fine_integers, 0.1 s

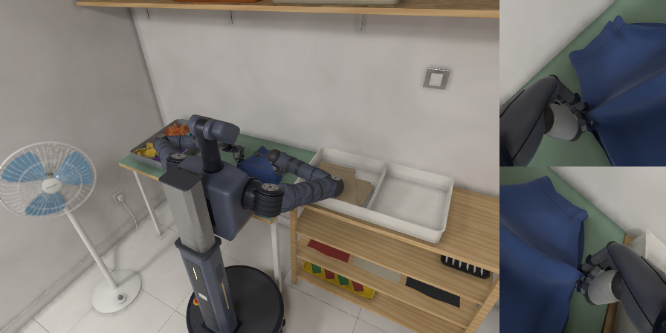R 505 -13 819, 0 10 -99, 99 14 1, 0, tips 15 45 122, 22 57 126, 4 51 124, -12 49 122, -27 52 109. L 506 232 820, 2 0 -100, -100 1 -2, 0, tips 17 -37 124, 22 -52 126, 5 -52 126, -13 -47 122, -27 -49 109. Base. Camera -640 -687 1880, 64 48 -60, 54 -84 -9
50478,-1274,81865,-20157,-23154,-1138,0,1534,4458,12159,2219,5685,12583,439,5112,12354,-1237,4934,12193,-2717,5197,10901,50617,23158,82041,-21974,22269,-233,26,1658,-3685,12369,2216,-5200,12620,460,-5222,12557,-1267,-4713,12185,-2713,-4900,10948,0,0,0

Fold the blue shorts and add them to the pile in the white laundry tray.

50542,-967,81551,-20157,-23155,-1141,0,1735,5679,11643,2058,4431,12087,477,4997,12320,-1238,4926,12193,-2705,5194,10902,50606,23173,82062,-21971,22268,-230,0,1687,-5407,11715,1972,-3760,12012,407,-4589,12211,-1267,-4773,12186,-2702,-4898,10949,0,0,6
